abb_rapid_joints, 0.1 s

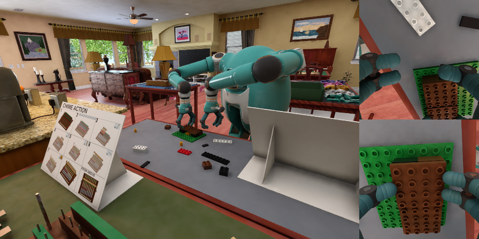R joints 72 48 -72 109 75 -84 -117, 396 -115 38, -1 1 -100, -97 -23 1, 52, tips 0 -35 133, 12 35 134, -12 34 135. L joints 91 40 -88 117 -97 75 97, 334 36 68, -1 -1 -100, 100 1 -1, 42, tips 0 30 130, 12 -29 131, -12 -29 131. Torso joints 481. Base. Camera 938 722 436, -48 -81 -33, -85 52 -4
T_ROB_R: MoveAbsJ [72.5,47.8,-72.2,109.3,75.2,-84.0,-117.1], vmax, fine, tool0;
T_ROB_R: g_MoveTo 52.5;
T_ROB_R: Set_thumb [0.0,-35.1,133.1];
T_ROB_R: Set_index [11.5,34.5,134.3];
T_ROB_R: Set_middle [-11.5,34.4,134.7];
T_ROB_L: MoveAbsJ [91.2,39.5,-88.0,116.6,-97.4,75.0,97.3], vmax, fine, tool0;
T_ROB_L: g_MoveTo 42.1;
T_ROB_L: Set_thumb [0.0,30.4,129.6];
T_ROB_L: Set_index [11.5,-28.7,131.0];
T_ROB_L: Set_middle [-11.5,-29.0,131.0];
Set_torso [480.8];
Set_base [0.0,0.0,0.0];

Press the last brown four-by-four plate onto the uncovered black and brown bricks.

T_ROB_R: MoveAbsJ [72.1,47.5,-72.5,108.8,74.7,-83.6,-117.3], vmax, fine, tool0;
T_ROB_R: g_MoveTo 37.6;
T_ROB_R: Set_thumb [0.0,-30.0,131.6];
T_ROB_R: Set_index [11.5,30.0,133.1];
T_ROB_R: Set_middle [-11.5,31.0,134.2];
T_ROB_L: MoveAbsJ [91.3,39.6,-88.0,116.6,-97.4,75.0,97.3], vmax, fine, tool0;
T_ROB_L: Set_thumb [0.0,31.0,129.3];
T_ROB_L: Set_index [11.5,-29.3,131.3];
T_ROB_L: Set_middle [-11.5,-29.3,131.1];
